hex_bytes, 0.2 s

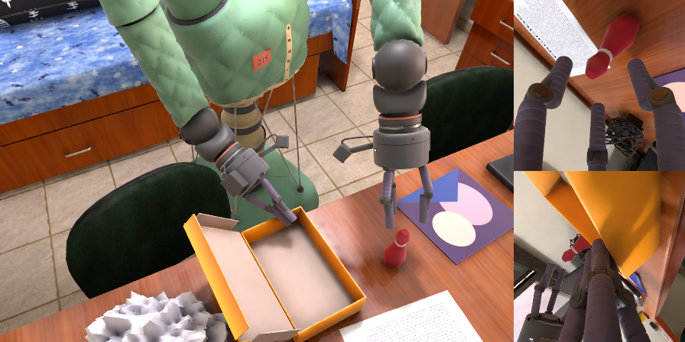R 41 628 432, 69 46 -56, -36 89 29, 2. L 225 562 388, 9 84 -53, -15 54 83, 54. Camera 682, -2 75 66, 100 3 0

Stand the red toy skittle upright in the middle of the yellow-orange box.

800800800800800800FFF8028008CD800800800787
